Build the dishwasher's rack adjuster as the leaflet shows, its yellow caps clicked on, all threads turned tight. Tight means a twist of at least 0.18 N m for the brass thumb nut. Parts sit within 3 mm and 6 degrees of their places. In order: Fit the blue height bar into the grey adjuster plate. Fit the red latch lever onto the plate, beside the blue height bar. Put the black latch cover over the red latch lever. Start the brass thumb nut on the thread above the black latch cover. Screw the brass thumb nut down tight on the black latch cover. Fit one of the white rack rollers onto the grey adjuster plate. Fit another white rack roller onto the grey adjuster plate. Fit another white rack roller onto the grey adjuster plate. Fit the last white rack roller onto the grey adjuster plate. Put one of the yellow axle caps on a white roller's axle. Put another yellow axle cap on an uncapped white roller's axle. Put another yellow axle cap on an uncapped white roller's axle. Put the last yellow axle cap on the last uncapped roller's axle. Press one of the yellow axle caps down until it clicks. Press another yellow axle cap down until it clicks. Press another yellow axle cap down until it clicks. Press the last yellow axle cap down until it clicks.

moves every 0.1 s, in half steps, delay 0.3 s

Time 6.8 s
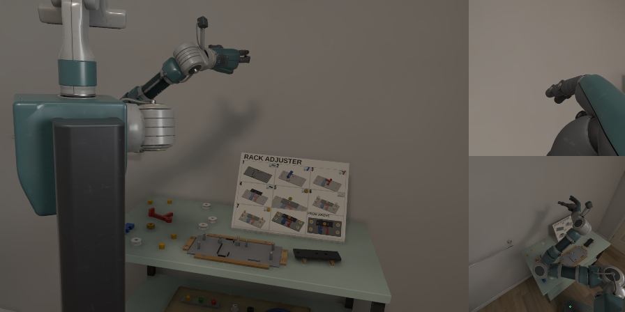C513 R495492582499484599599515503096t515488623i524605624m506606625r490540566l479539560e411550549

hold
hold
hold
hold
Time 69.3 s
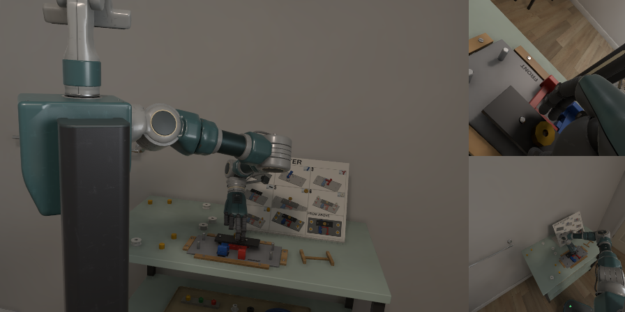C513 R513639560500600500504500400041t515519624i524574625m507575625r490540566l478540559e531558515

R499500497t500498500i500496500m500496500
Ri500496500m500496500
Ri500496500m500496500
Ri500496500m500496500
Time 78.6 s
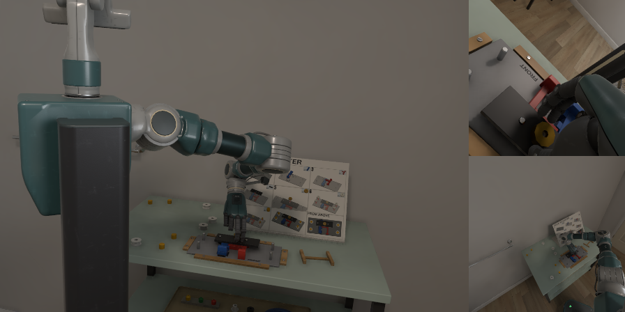C513 R513640559500600500504500400033t515522624i524571625m507570626r490541566l479539560e531559515

Ri500495500m500494500
Ri500495500m500497500
Ri500495500m500500499
R499498497500504500500i500495500
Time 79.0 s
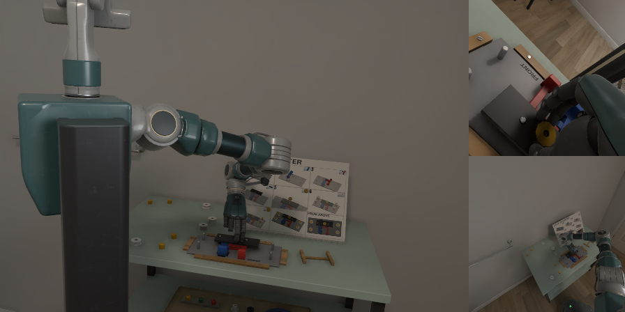C513 R513641559500600500504500400027t515523624i524565625m507564626r490541566l479539560e531559515

R498500499500526500500i500494500
R496500499502554501500t501505499i499498499m500498499e503506491
R496500501502584501500t501511498i498495498m499495498r500500498l500500498
R493500502502604501500t502517496i498492496m499492497r500500497l501500497
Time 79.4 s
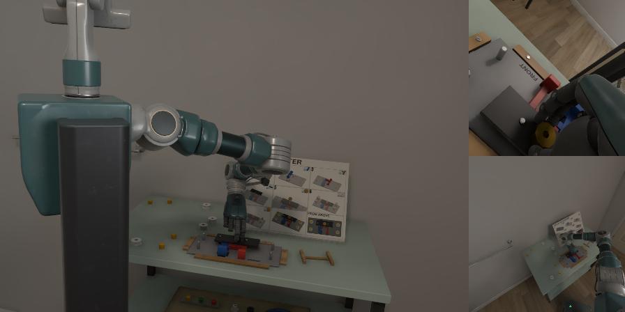C513 R513640559500600499501499400026t515521624i524560626m507564625r490541566l479539560e531559515

R493500502502612501500t501516496i498490496m499491497
R494500504502614501500t501516496i498489496m500490497r500500497l501501497
R496500507502614501500t500517496r500500497
R496502507502616501500l500500498
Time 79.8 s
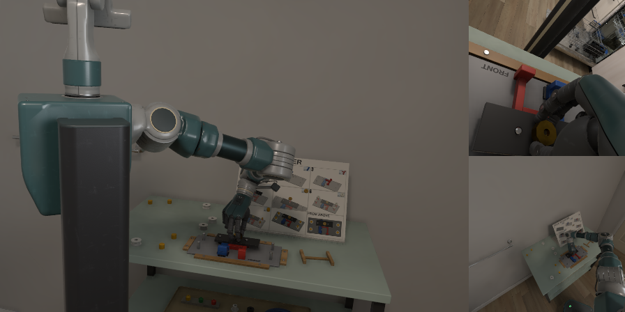C513 R513641559500600500435500424021t516526624i524560625m506563625r490540563l479539557e533563507

R497502509503616499500m499490496r500500497l500500498e503542402
R501502511503616499500l500500498e497536400
R503504511503614499500e493528401
R503504511503614499500r500501498l500501498e476544399
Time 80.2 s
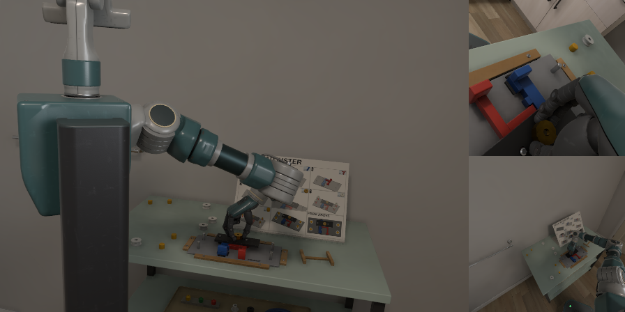C513 R512640560500600499400500496020t516526624i524560625m506563625r490540560l479539554e534573487

R505504510503614497500e464554404
R505502510503614497500e434584413
R505502510503614497500t498517495r500501499l500501499e418594431
R505502510503612497500e411592451
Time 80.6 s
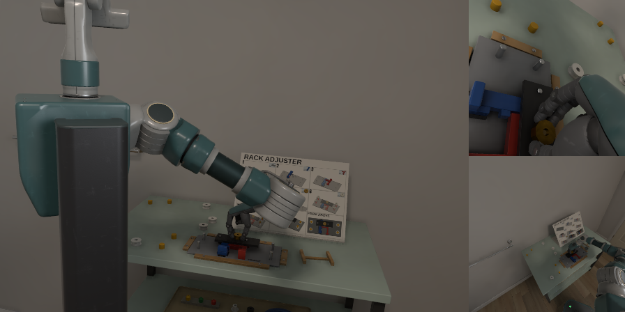C513 R513640560499600498422500562020t517526624i525560625m506562625r490541558l478540552e532578472

R506502506503612497500e408588474
R507500504503614497500t497519495i498491497m500493497r499501499e393594498
R506500502501614496500e387592524
R504498499499614496500e396578546
